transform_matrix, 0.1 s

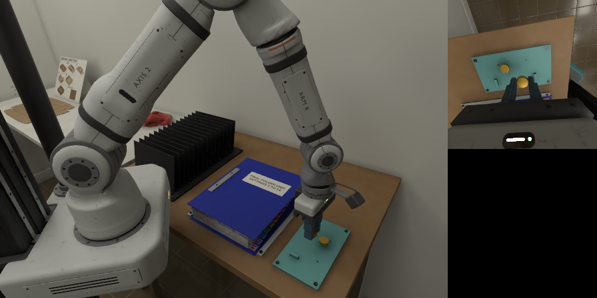R 516 -35 79, -1 0 -100, -78 -62 0, 23. Base. Camera 275 -510 609, 8 87 -49, 99 -14 -8
matrix: 0.624 -0.782 -0.006 0.516 -0.782 -0.624 0.000 -0.035 -0.003 0.005 -1.000 0.079; gripper: 0.023
base: 0.000 0.000 0.000

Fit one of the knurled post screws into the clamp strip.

matrix: 0.784 -0.621 -0.011 0.484 -0.621 -0.784 -0.001 0.006 -0.008 0.007 -1.000 0.099; gripper: 0.000
